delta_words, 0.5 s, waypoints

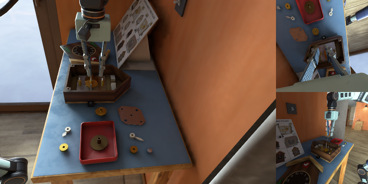R -99 390 535, 0 100 0, -99 0 -14, 26. Camera 540, 9 66 75, 99 -13 0

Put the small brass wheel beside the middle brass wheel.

R right 29 down 48 near 69 tipaway 0
